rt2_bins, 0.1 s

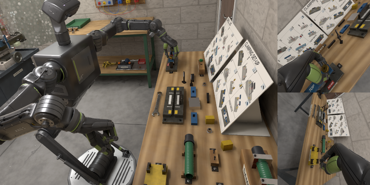R 452 -450 202, 35 -20 -91, 40 91 -4, 0, tips 14 37 123, 19 48 125, 6 44 68, -10 41 60, -22 40 55. L 441 464 101, -1 0 -100, -99 17 1, 27, tips 16 -26 124, 24 -69 125, 6 -69 125, -10 -42 58, -22 -39 53. Base. Camera 748 -837 703, -34 77 -54, 94 33 -12

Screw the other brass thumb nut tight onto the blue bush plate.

0 128 128 128 128 128 128 255 128 128 128 128 128 128 128 128 128 128 128 128 128 128 128 128 128 128 129 127 161 184 128 128 128 128 128 128 128 128 128 128 128 128 128 128 128 128 128 128
